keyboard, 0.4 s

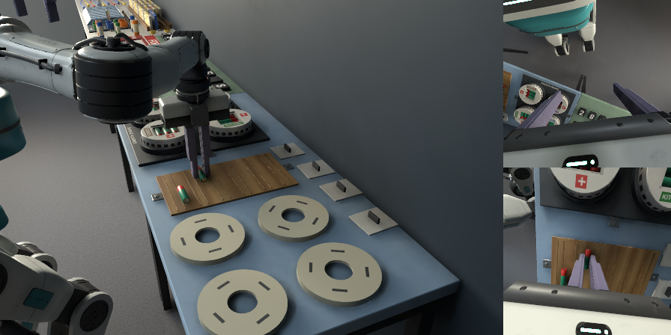R -119 468 791, 0 100 0, 93 0 37, 13. L -525 198 1094, 0 100 0, -81 0 59, 128. Base. Camera 483, -1 51 86, 100 2 0

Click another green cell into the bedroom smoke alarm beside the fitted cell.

R> a3 r16 w6 x13
